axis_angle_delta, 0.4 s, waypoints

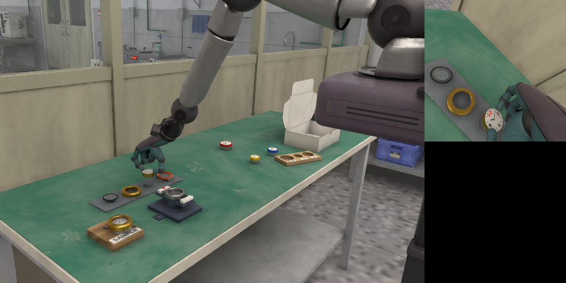R 675 74 852, -1 1 -100, 98 20 0, 20, tips 17 22 107, 17 70 108, 6 45 63, -10 43 56, -22 41 51. Base. Camera -116 792 1303, 58 -75 -31, -78 -62 4

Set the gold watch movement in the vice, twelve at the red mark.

position: -3.3 0.9 2.5; rotation: -0.03 -0.01 -1.00 20.8; gripper: 0.5; thumb: 0.0 1.2 -0.4; index: 0.2 -1.2 -0.6; middle: 0.0 0.0 0.0; ring: 0.0 -0.1 0.1; little: 0.0 0.0 0.0
base: 0.0 0.0 0.0
